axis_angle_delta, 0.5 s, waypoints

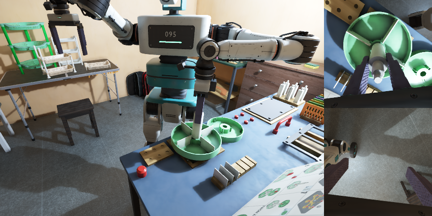R 183 -487 341, 0 0 -100, 0 -100 0, 128. L 361 155 154, 0 0 -100, -100 8 0, 36. Base. Camera 927 127 517, -85 -18 -50, -21 98 0

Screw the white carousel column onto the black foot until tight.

right position: 0.0 0.0 0.0
left position: 0.0 0.0 0.0; rotation: 0.00 0.00 -1.00 62.5; gripper: 2.6
base: 0.0 0.0 0.0
